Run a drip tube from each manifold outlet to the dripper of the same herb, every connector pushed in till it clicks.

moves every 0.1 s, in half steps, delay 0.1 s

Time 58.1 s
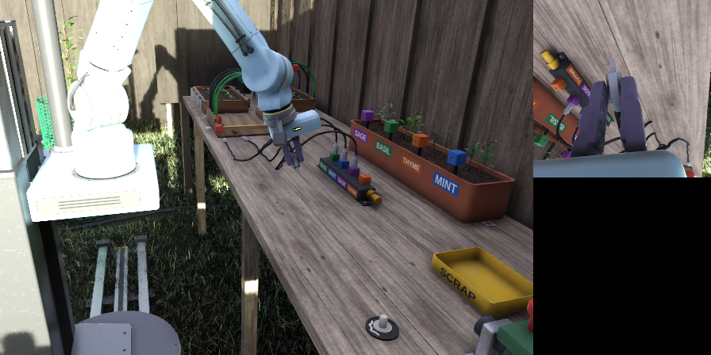C523 R524581466530594518405531496013e450477465

R540480538560534510500
R542482537559536513500
R549486540558536517500
R558488546552532520500
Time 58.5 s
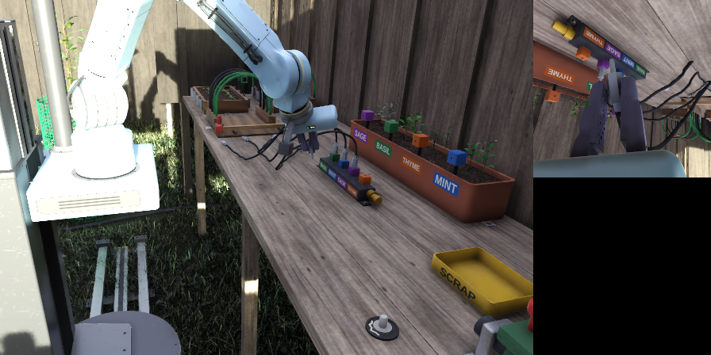C523 R532576473532583545406521527013e452483456

R578496558537522516500
R594504568518512508500
R602518572507506502500
R596534567
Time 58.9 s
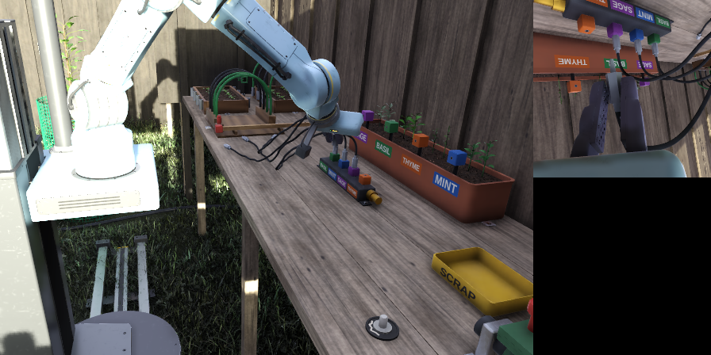C523 R552576487533571562412500547013e469496457

R579550553
R561558539
R539556524
R520548514
